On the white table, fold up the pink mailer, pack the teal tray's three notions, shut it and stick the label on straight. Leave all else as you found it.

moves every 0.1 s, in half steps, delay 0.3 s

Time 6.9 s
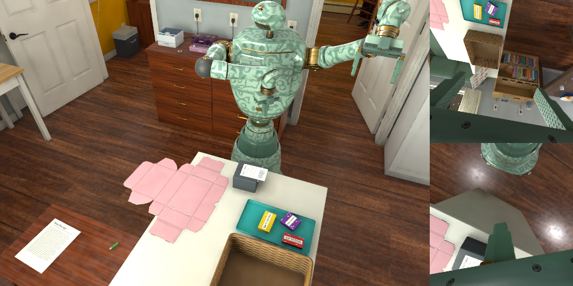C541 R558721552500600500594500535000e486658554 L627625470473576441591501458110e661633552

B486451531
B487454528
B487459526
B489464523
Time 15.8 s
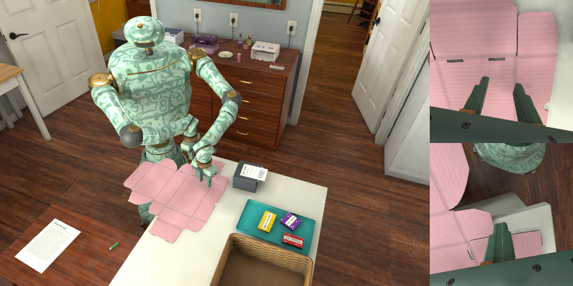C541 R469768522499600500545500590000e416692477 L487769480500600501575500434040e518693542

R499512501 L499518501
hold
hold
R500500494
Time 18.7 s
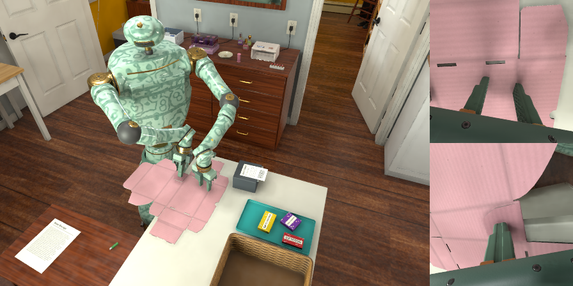C541 R456772496483593466541538583000e415687475 L487774479500600499576499435040e515697542

R521464538
R525478548
R525488548503500500536
R514484531514500494500
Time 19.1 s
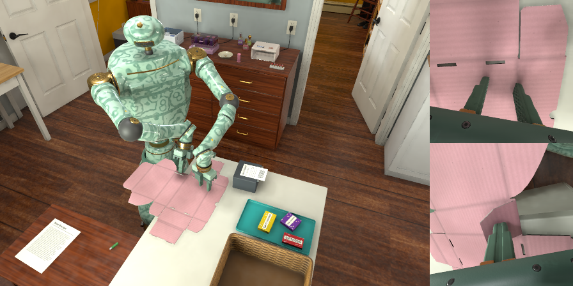C541 R458767500484593466541538583000e418683476 L487774479500600499576499435040e515697542

R501470510527500487500
R492462494535502482500
R487464487538502482500e406512441
R489480483533500485500e411526453
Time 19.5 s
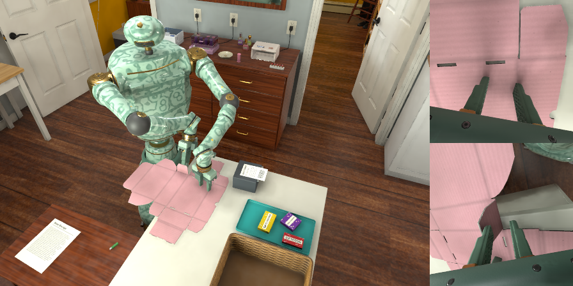C541 R462763509485594470541534585036e423681480 L487774479500600499576499435040e515697542

R490502479526500489500 L499512504
R494532486514500494500 L499490504
R497552494506500497500 L499462504e513470499
R499554501 L501426501
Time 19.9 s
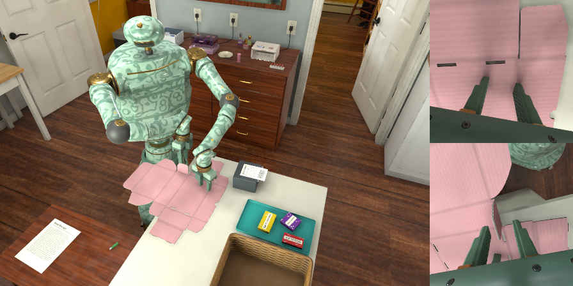C541 R460756507497600494544507589036e406682469 L487774479500600500576499435040e516697542

R499546501500500500464 L501406501
R499528501 L499406501
L499418501
L501438501
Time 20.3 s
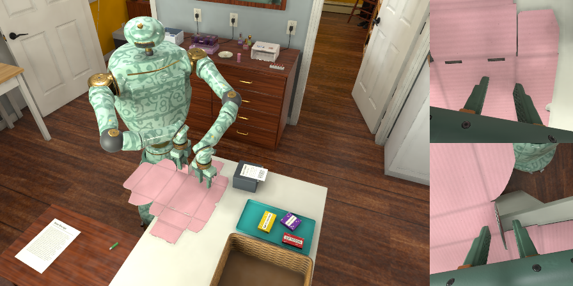C541 R460764505500600500544500590036e400691468 L487767479500600500575500434040e518692542

L500456500
L500476500
L499492501
hold
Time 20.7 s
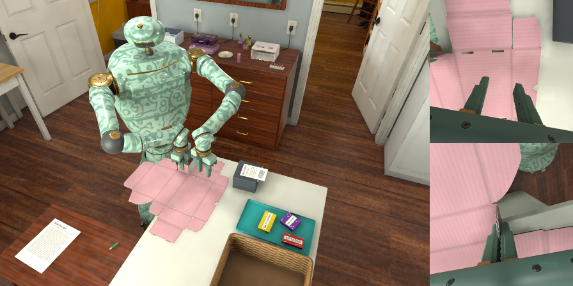C541 R459768505500600500544500590002e400693468 L487749480500600500575500434040e522681542

hold
hold
hold
L500502500
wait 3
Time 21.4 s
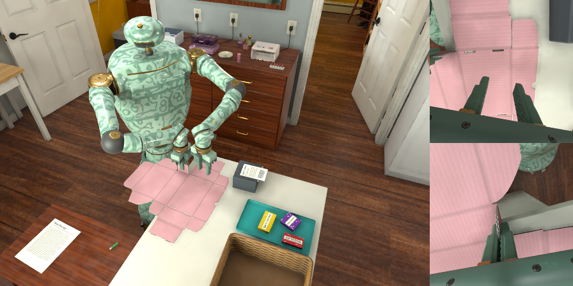C541 R459768505500600500544500590002e400693468 L487747480500600500575500434040e522680542

R492500497500492500500 L510496504500486500460
R480500494500484500500 L523492509500472500500
R468500490500474500500 L534490514500460500500
R461500486500466500500 L539488517500454500500
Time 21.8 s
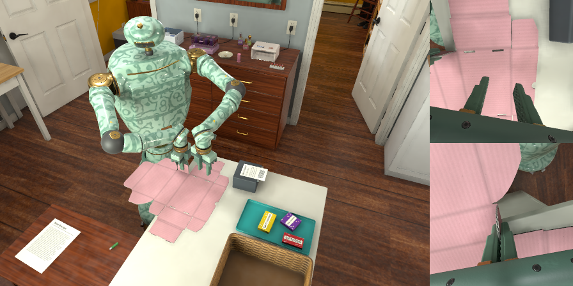C541 R459768505500600500544500590002e400693468 L487747480500600500576500434040e522681542

R461500483500466500500 L544488516500450500500
R465500481500470500500 L544488516500448500500
R468500479499470501500 L544488516501448499500
R468500476499468501500 L545486517501448499500
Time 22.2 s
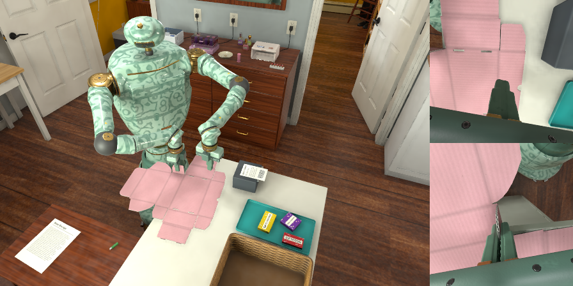C541 R453768502500600500524500597002e394693466 L495745482500600500592500460000e526678545

R468500476500470500500 L544486516500448500500
R470500476501472501500 L544486516500448500500
R469500474501470501500 L544488516500448500500
R468500473499468501500 L544488516500448500500
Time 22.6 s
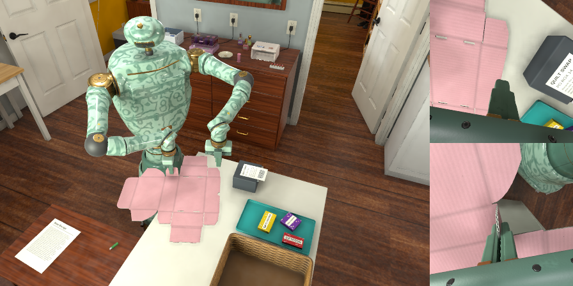C541 R446768498500600500502500600002e386693464 L504743485500600500600500497000e531674550

R468500473499470501500 L541488516500452500500
R469500474500472500500 L535488513501458499500
R471500473500472500500 L527490510501468499500
R471498470500470500500 L518494507500478500500
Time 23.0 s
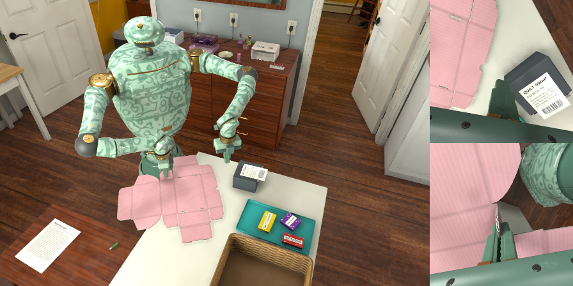C541 R439768492500600500479500598002e377692463 L513740488500600500594500534000e536670555

R471498467500470500500
R471500464500470500500 L503498503500496500500
R473500464500470500500
R478500463500472500500
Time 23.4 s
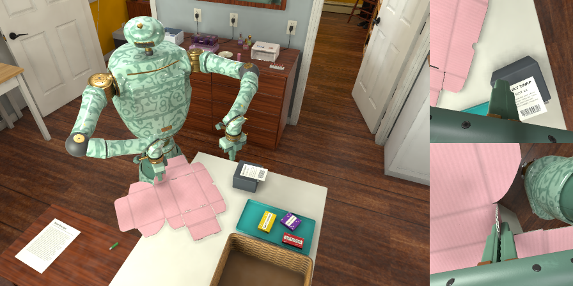C541 R432768485500600500456500590002e366691463 L519739490500600500585500553000e538668558

R478500457500472500500 L500500500
R476498456500470500500
R478498457500470500500
R483500460499472501500
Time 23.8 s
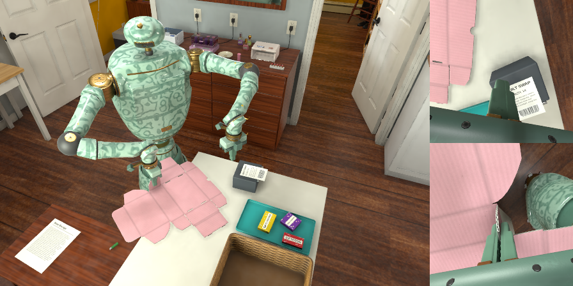C541 R427768477500600501438500578002e359690464 L519739490500600500584500554000e538668558

R486500457500472500500
R485500453499470499500
R486498455499470499500
R489498457500472500500
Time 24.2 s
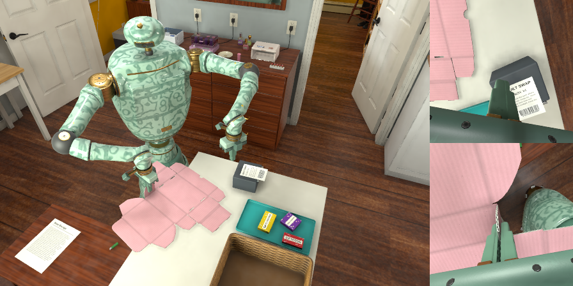C541 R424768469500600500424499565002e355689465 L519739490500600500584500554000e538668558

R493498459500472500500
R495500458500470500500
R496500456500470500500
R497500458500470500500
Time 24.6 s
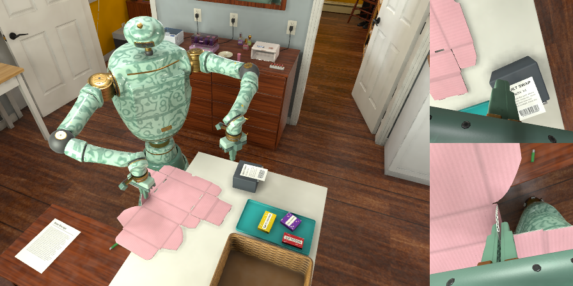C541 R421768460500600501412500547002e352689465 L519739490500600500584500554000e538668558

R500500463499470499500
R502498465499472499500
R507496465497468500500
R514492463497464500500
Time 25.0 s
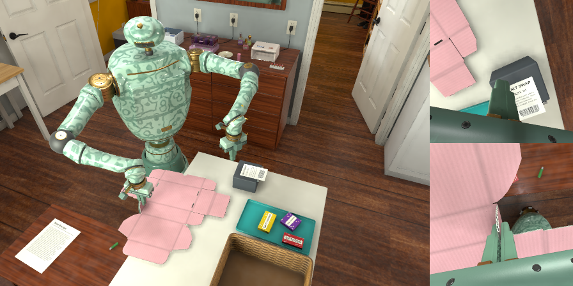C541 R420768451500600501404500527002e353689465 L519739490500600500584500554000e538668558

R527488465497458500500
R537484466494456500500
R545480469493454499500
R551480472493454499500
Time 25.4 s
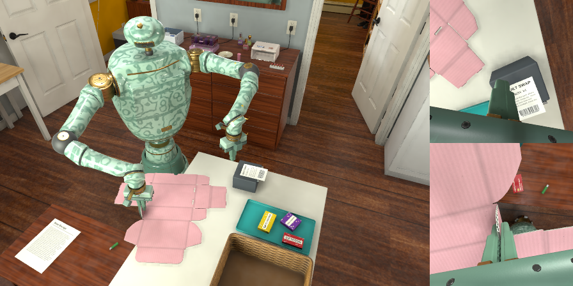C541 R422767443500600499400500502002e355690465 L519739490500600500584500554000e538668558

R560482478496454499500
R567484485496456499500
R564488493496464499500
R554494500497474497500
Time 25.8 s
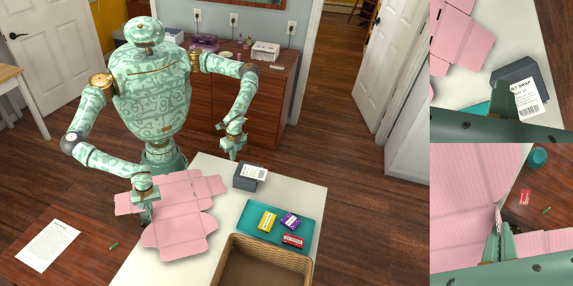C541 R432763437501600496405500469002e364690463 L519739490500600500584500554000e538668558

R531496503499486499500
hold
hold
hold
